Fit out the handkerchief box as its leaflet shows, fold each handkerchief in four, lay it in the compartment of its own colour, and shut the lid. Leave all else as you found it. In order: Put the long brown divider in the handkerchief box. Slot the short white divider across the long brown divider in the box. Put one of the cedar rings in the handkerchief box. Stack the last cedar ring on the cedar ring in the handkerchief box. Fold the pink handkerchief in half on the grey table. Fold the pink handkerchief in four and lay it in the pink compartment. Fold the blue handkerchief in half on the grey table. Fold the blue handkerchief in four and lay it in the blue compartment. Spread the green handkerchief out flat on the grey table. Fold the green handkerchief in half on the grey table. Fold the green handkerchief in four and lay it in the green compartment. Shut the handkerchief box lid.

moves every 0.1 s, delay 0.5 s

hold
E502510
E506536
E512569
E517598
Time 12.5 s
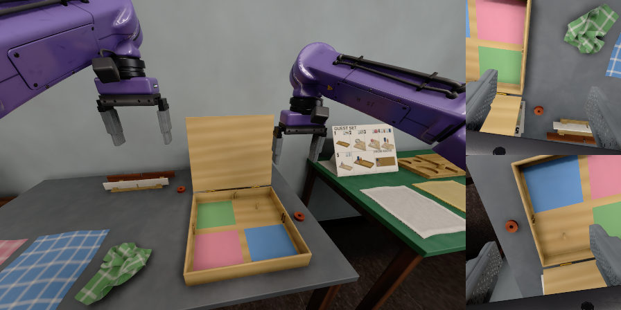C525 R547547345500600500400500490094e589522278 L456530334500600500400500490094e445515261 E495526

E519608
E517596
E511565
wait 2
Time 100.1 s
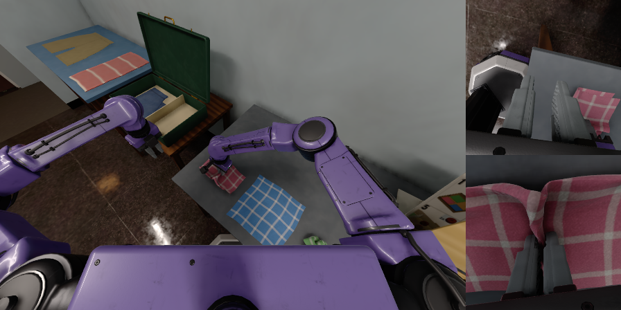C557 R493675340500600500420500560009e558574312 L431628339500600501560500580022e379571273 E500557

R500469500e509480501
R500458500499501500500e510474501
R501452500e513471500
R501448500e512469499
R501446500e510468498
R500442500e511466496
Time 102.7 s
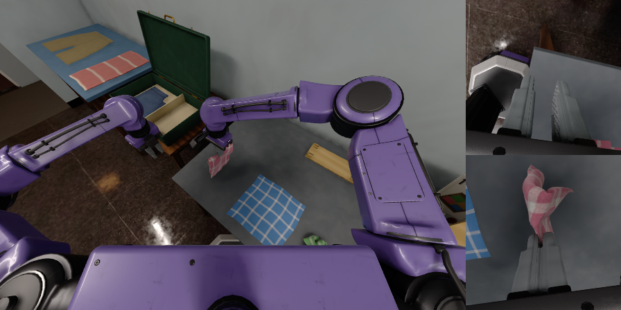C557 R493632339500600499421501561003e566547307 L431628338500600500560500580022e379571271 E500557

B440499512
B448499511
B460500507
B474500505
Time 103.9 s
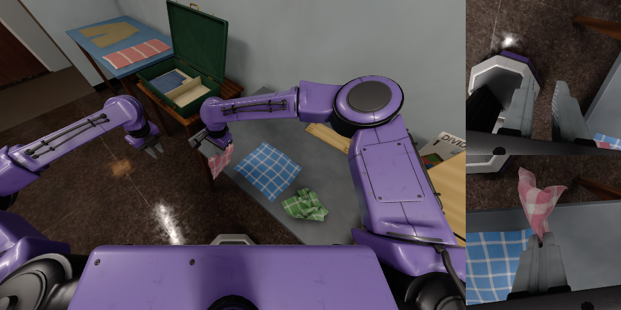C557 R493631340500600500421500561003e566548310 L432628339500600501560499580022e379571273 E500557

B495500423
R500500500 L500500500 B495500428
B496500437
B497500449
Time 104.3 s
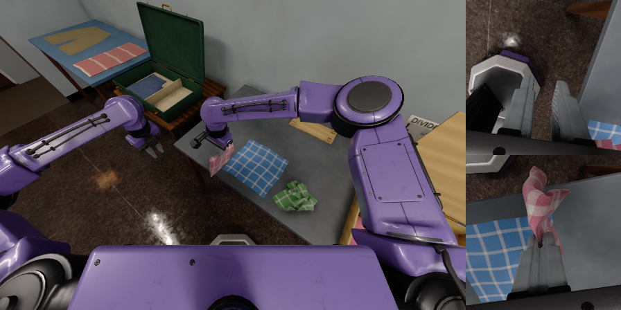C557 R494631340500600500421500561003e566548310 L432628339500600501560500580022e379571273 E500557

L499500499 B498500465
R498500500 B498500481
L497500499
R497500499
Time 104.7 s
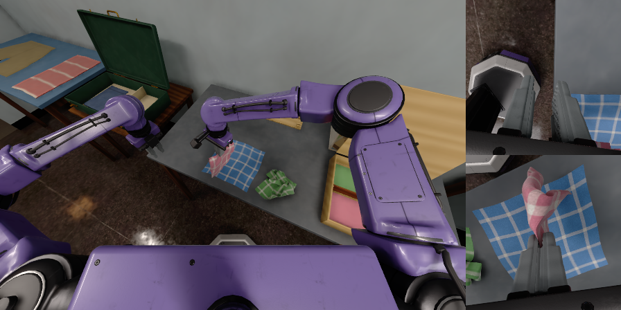C557 R494631340500600499421500561003e567547309 L432628339500600500560500580022e379571273 E500557

hold
hold
hold
hold
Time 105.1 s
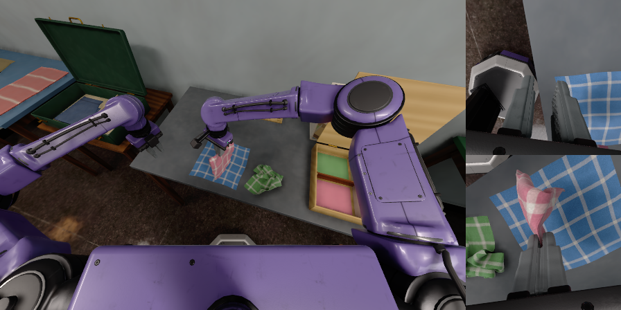C557 R494631340500600500421500561003e566548309 L432628339500600500560500580022e379571273 E500557

hold
hold
hold
hold
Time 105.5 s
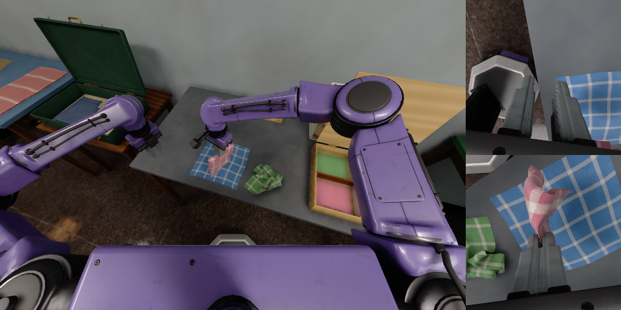C557 R493631340500600500421500561003e566548310 L432628339500600500560500580022e379571273 E500557

hold
hold
hold
hold
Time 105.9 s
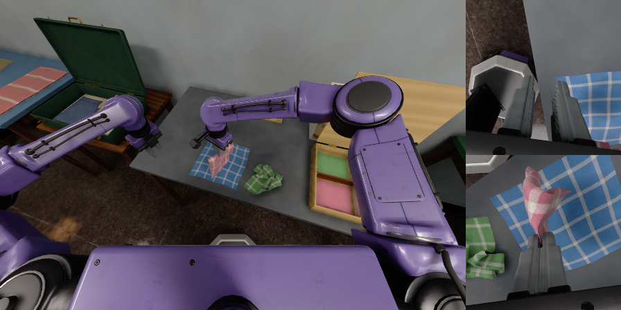C557 R493631340500600500421500561003e566548310 L432628339500600500560500580022e379571273 E500557

hold
hold
hold
hold
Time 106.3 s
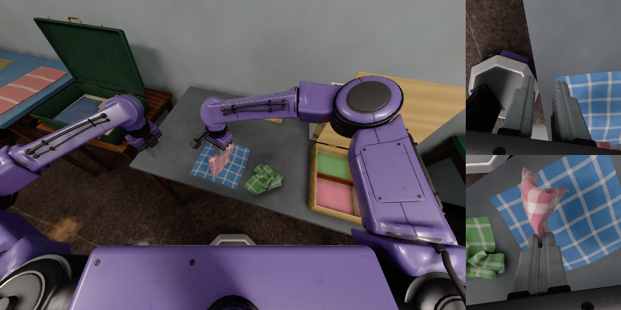C557 R493631340500600500421500561003e566548309 L432628339500600500560500580022e379571273 E500557

hold
hold
R501500500
R508500498500499500500
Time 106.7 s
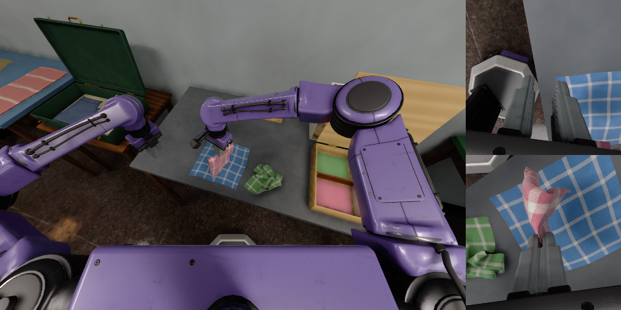C557 R493631340500600500421500561003e566548310 L432628339500600500560500580022e379571273 E500557

R516500496500498500500
R530500492500497501500
R542500489500495501500e542493495
R552500487501494501500e552495492
R557500486501494501500
R560500485501493501500
R560500484500493501500e558498480
R561501484500493500500e559501476
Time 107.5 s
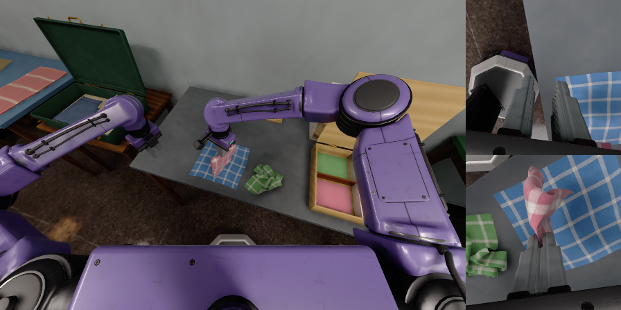C557 R497631339500600500420500560003e570546309 L432628339500600500560500580022e379571273 E500557

R561500484500493500500e557504473
R562501484500493500500e557506468
R562500484500493500500e556508464
R562501484500493501500e555512459
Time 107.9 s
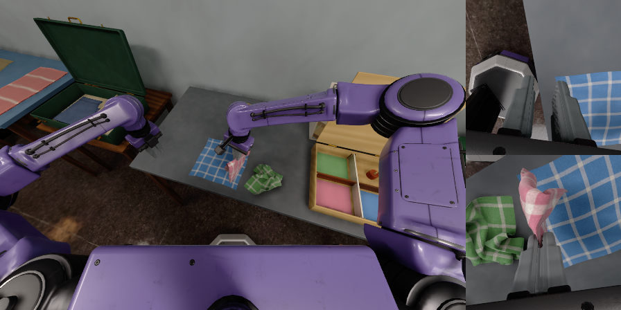C557 R513631335498600501416498554003e587544306 L432628339500600500560500580022e379571273 E500557

R561501484500493501500e553515455
R561501484500493501500e550518451
R561501484500493500500e547522447
R561501485500493500500e543526444
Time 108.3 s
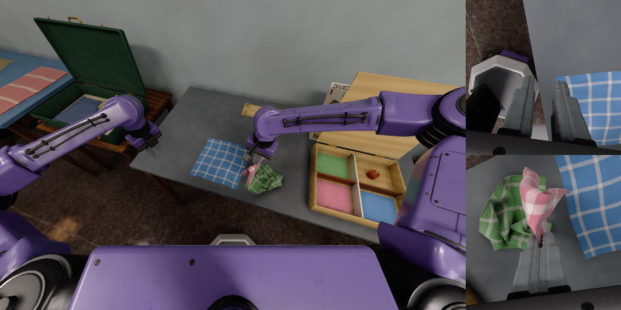C557 R532631330497600501412497548003e605545298 L432628339500600500560500580022e379571273 E500557

R561502484500493500500
R556504485501494501500
R551507486501496501500
R542510487501498502500
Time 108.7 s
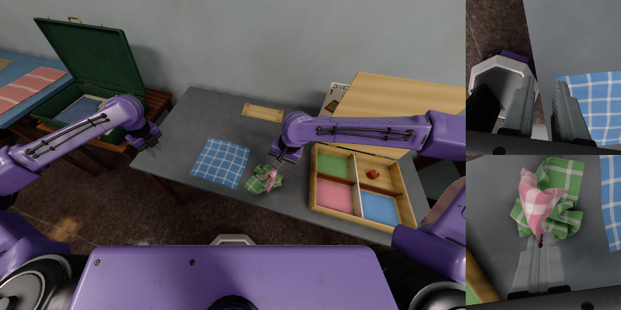C557 R551632325495600501409495541003e622549284 L432628339500600500560500580022e379571273 E500557

R535510490501499502500
R523508493
hold
hold
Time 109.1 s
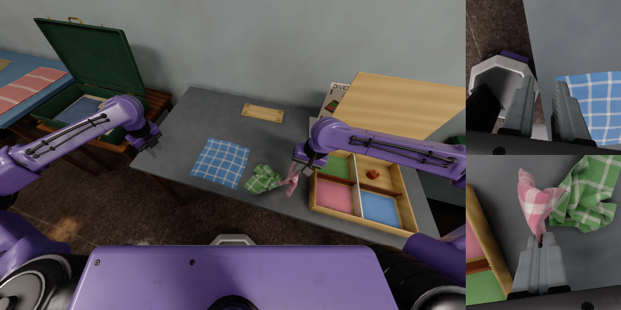C557 R570632320494600502406494534003e635558266 L432628339500600500560500580022e379571273 E500557

hold
hold
hold
hold
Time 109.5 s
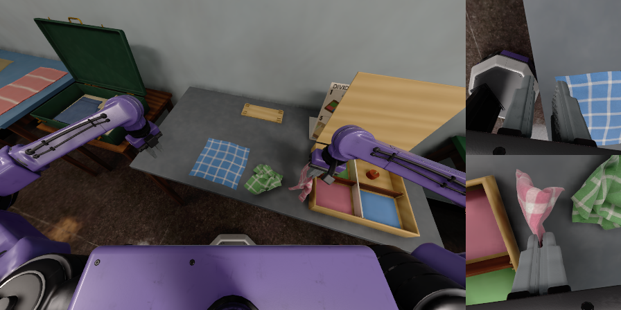C557 R582635317491600503406491532003e639568251 L432628339500600500560500580022e379571273 E500557

hold
hold
hold
hold
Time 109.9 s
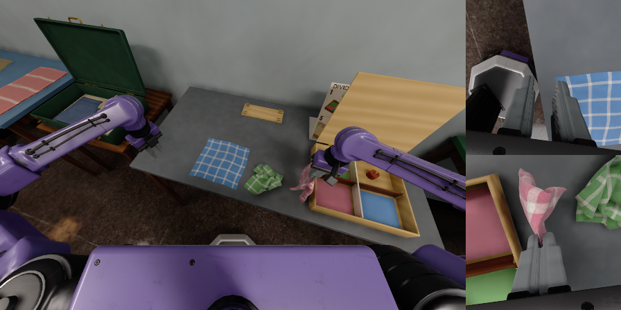C557 R583635316492600503406491532003e640569250 L432628339500600500560500580022e379571273 E500557

R500500499
hold
hold
R500500500
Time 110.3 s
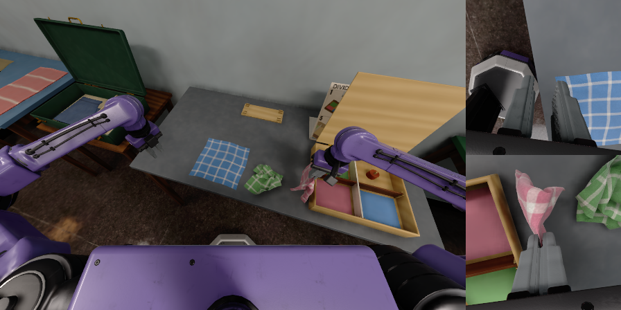C557 R583635316492600503406491532003e640569250 L432628339500600500560500580022e379571273 E500557

hold
R496499502
R490497505499500499500
R484495508499499499500
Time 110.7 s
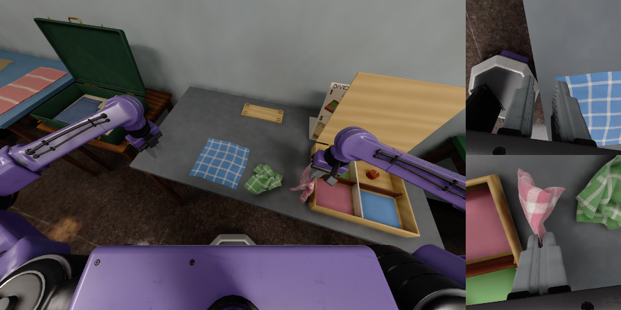C557 R583635316492600503406491532003e640569250 L432628339500600500560500580022e379571273 E500557

R482495511499498499500
R489498509
R502503504500499501500
R510505499
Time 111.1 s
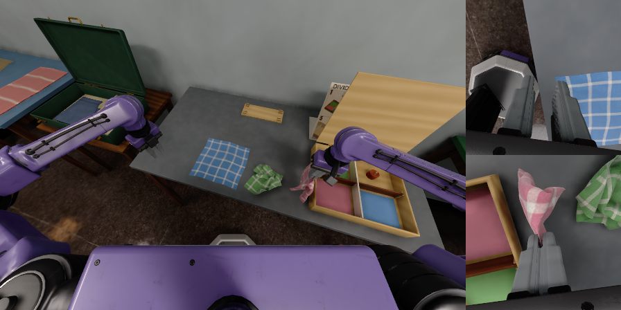C557 R582635316492600503406491532003e640569250 L432628339500600500560500580022e379571273 E500557

hold
R506502498501500501500
hold
hold
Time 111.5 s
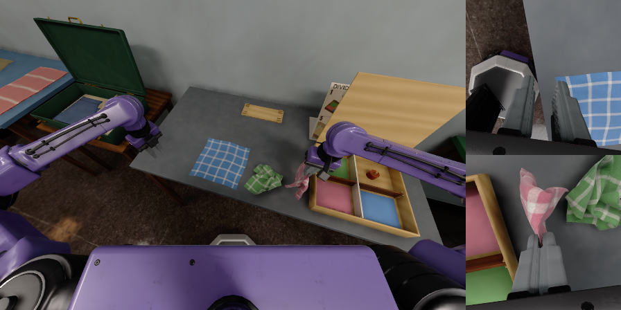C557 R578634319493600502405493531003e638563257 L432628338500600500560500580022e379571273 E500557

hold
hold
hold
hold
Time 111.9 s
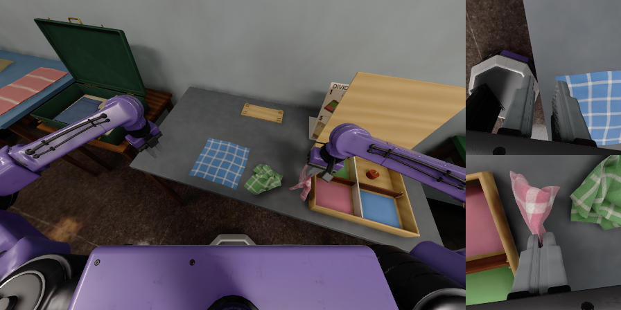C557 R580636319491600502405491531003e638565255 L431628339500600501560500580022e379571273 E500557

hold
hold
hold
hold
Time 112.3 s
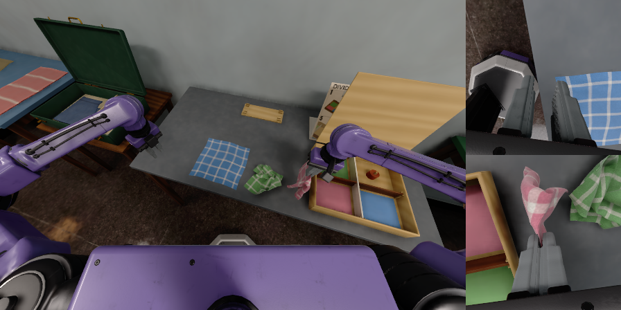C557 R580635319491600503405491531003e639565255 L432628339500600500560500580022e379571273 E500557

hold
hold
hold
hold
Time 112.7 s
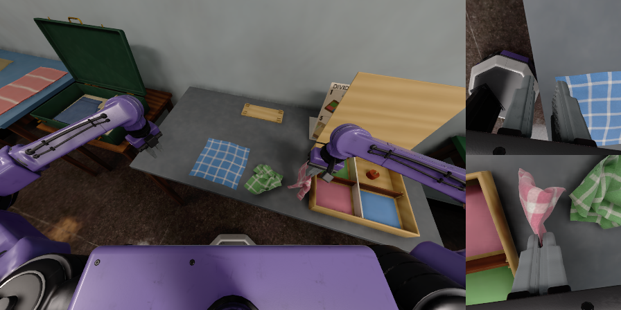C557 R580635319491600503405491531003e639565255 L432628339500600500560500580022e379571273 E500557

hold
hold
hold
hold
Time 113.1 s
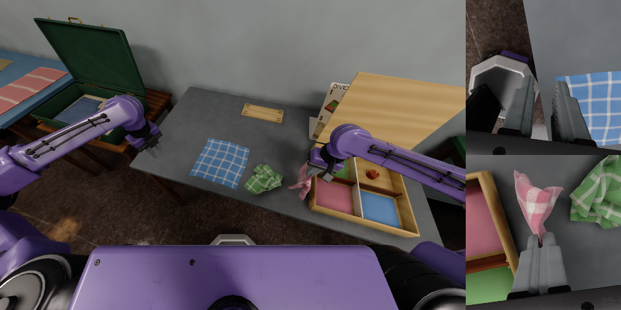C557 R580636319491600503405491531003e639565255 L432628339500600500560500580022e379571273 E500557

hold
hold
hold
R508503497500500501500
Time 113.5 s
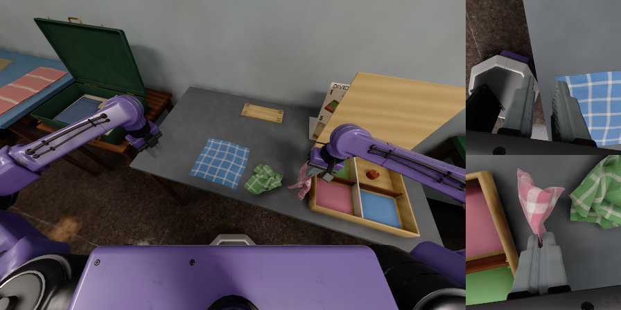C557 R580636319491600503405491531003e639565255 L432628339500600500560500580022e379571273 E500557

R517506495501500502500
R526510492501500504500
R530511490502499505500
R533511489502499506500
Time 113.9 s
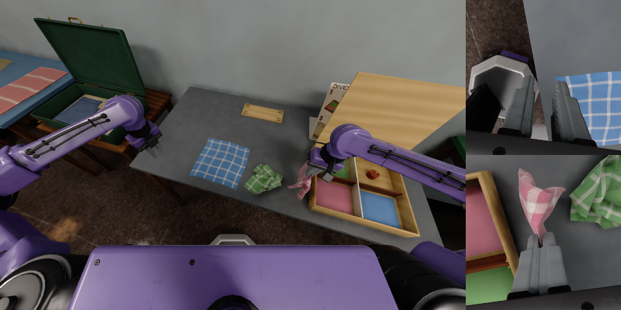C557 R580635319491600503405491531003e639565255 L432628339500600500560500580022e379571273 E500557

R533511489502500506500
R533511490502500506500
R532513489502500506500
R532516490502500506500
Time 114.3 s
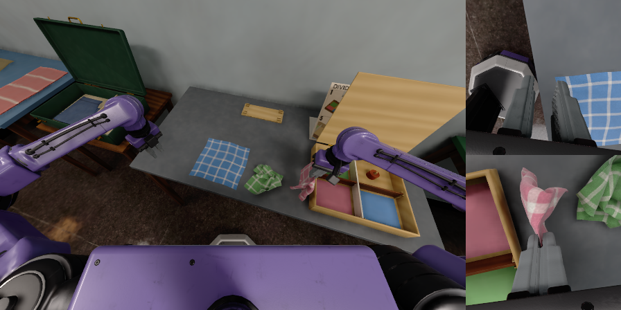C557 R585637317489599503406488531003e640569250 L432628339500600500560500580022e379571273 E500557

R530518490502500506500
R529521491502500506500
R527522491502500506500
R525523492501500505500
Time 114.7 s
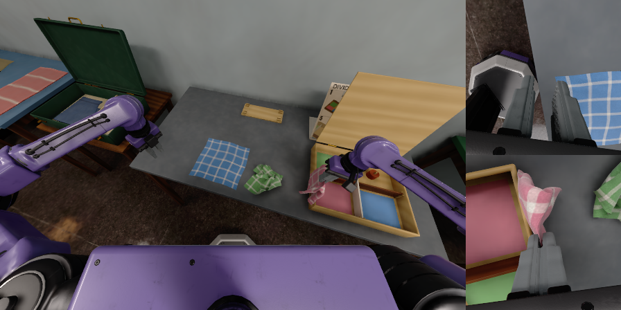C557 R596641314482598506406481530003e640579236 L432628339500600500560500580022e379571273 E500557

R524524492501500505500
R523524493501500505500
R523525493502500505500
R522524493
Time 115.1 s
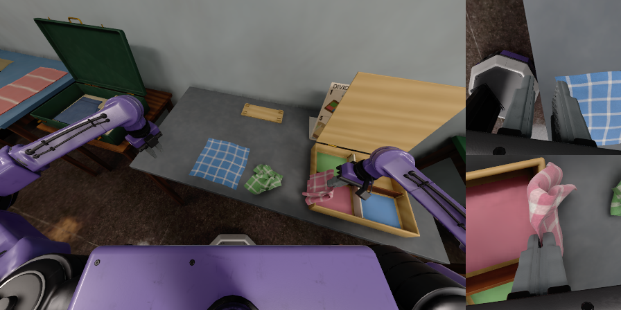C557 R605646311475597508408474529003e637586226 L432628339500600500560500580022e379571273 E500557

R521523493
R519522494
R518522494e497507498
R518521495e497508499
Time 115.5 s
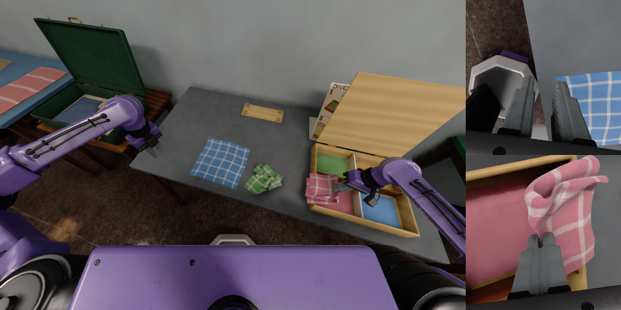C557 R613654309470595509410468529003e635589221 L432628339500600500560500580022e379571273 E500557

R517521495
R517519495
R515517495500500500508
R512512496
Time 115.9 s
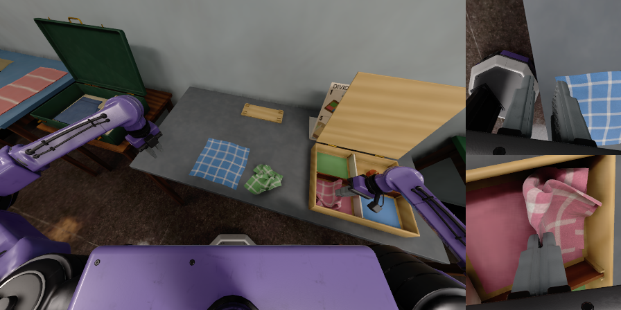C557 R619661307467594510410466528003e634591219 L432628339500600500560500580022e379571273 E500557

R507507497500500500515
R504502499
R503500499
R504500499499501497500
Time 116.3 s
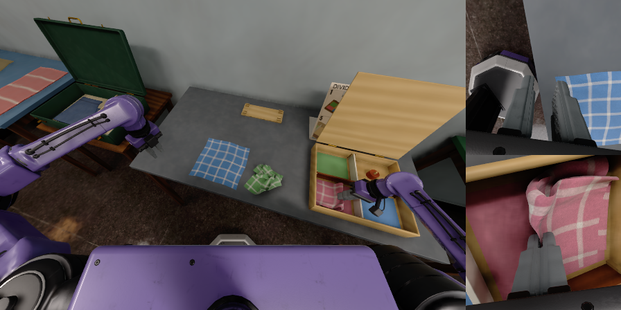C557 R624668305467594510410466528003e633593219 L432628339500600500560500580022e379571273 E500557

R506500499498501493500
R509501500496500488500
R511501500495500483500e506490508
R512502500494500479500e507488512
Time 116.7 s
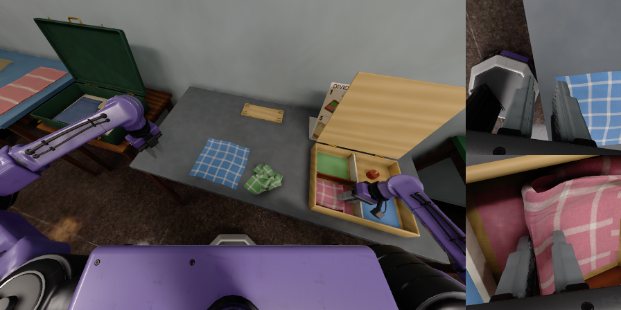C557 R627670304467594510410466528022e633594219 L432628339500600500560500580022e379571273 E500557

R513502500493500477500e508487515
R512500500493500478500
R511496501494500480500
R506487501496500486500
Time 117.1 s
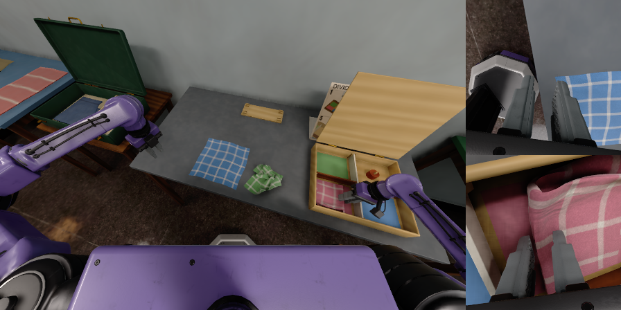C557 R629670304475596508408473529022e633593219 L432628339500600500560500580022e379571273 E500557

R501478501
R496469501500500499500
R493463501501500504500
R492463501501500506500
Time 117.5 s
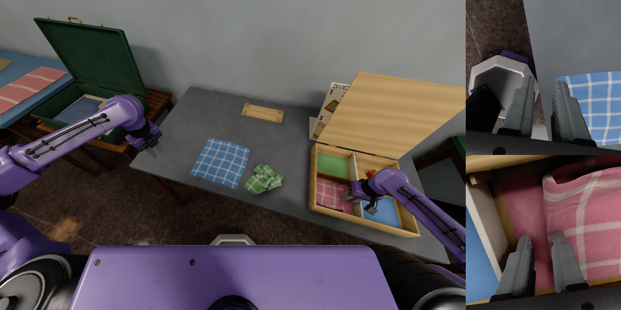C557 R633670304498600501405498530022e636588224 L432628339500600500560500580022e379571273 E500557

R492466501501500506500
R494477501
hold
R499495500500500501500
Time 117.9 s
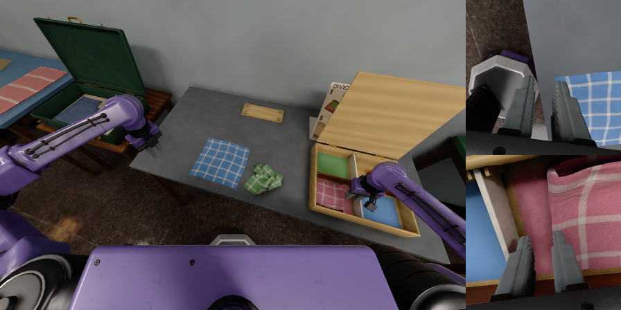C557 R633664304506600498405507531022e637586225 L432627339500600500560500580022e379571273 E500557

hold
hold
R500500500
R498495501 L501501501
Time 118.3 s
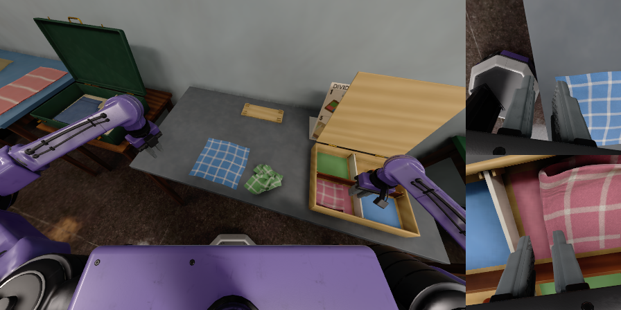C557 R631654305501600500405501531022e636586222 L432627339500600500560500580022e379571273 E500557

R494486502e500501500 L505503503500499500500
R485475505500497500500 L508506506500498500500
R472468510500493500500 L511509508500497500500
R458472516500486500503 L513511510500497500503
R444483522500480500500 L517513512500497500500
